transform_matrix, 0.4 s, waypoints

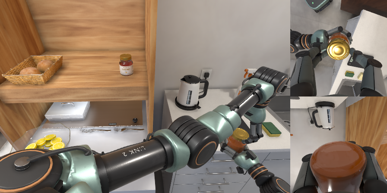R 697 108 209, 48 88 1, -88 48 -1, 0, tips 0 -9 133, 12 7 135, -12 8 135. L 674 68 292, 0 0 -100, 54 84 0, 52, tips 0 35 145, 12 -34 147, -12 -34 147. Camera 121 60 763, 59 55 -59, 68 -73 0
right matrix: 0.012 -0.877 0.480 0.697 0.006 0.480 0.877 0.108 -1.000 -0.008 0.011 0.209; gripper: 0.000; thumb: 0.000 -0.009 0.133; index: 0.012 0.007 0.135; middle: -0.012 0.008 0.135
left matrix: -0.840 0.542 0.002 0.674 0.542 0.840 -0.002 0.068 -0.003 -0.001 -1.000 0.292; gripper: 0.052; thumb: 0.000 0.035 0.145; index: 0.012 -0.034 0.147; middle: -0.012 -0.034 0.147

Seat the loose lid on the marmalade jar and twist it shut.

right matrix: 0.000 -0.891 0.455 0.697 0.000 0.455 0.891 0.109 -1.000 0.000 0.000 0.209; thumb: 0.000 0.008 0.123; index: 0.012 -0.002 0.132; middle: -0.012 -0.001 0.132
left matrix: -0.831 0.557 0.000 0.672 0.557 0.831 0.002 0.068 0.001 0.002 -1.000 0.293; gripper: 0.057; thumb: 0.000 0.039 0.145; index: 0.012 -0.037 0.147; middle: -0.012 -0.037 0.147
